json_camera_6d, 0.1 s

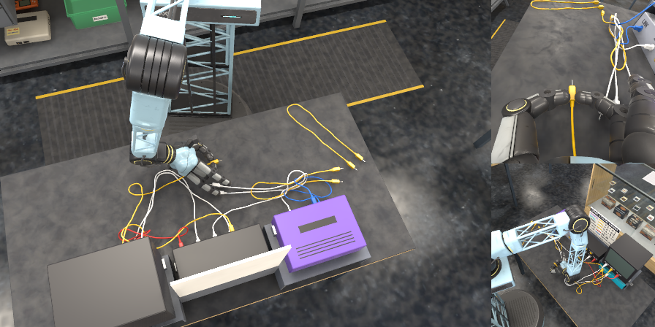R -113 -3 1460, 74 14 66, 30 81 -51, 6, tips 0 -17 157, 30 105 172, 0 12 159, -30 108 169. Base. Camera 1374, 6 -41 -91
{"arm": {"position": [-0.113, -0.003, 1.460], "rotation": [0.606, -0.573, -0.552, 0.303, 0.807, -0.506], "gripper": 0.006, "thumb": [0.000, -0.017, 0.157], "index": [0.030, 0.105, 0.172], "middle": [0.000, 0.012, 0.159], "ring": [-0.030, 0.108, 0.169]}, "base": [0.000, 0.000, 0.000]}

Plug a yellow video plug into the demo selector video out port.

{"arm": {"position": [-0.111, -0.008, 1.450], "rotation": [0.604, -0.573, -0.554, 0.304, 0.808, -0.505], "gripper": 0.000, "thumb": [0.000, -0.007, 0.152], "index": [0.030, 0.097, 0.176], "middle": [0.000, -0.005, 0.150], "ring": [-0.030, 0.100, 0.174]}, "base": [0.000, 0.000, 0.000]}
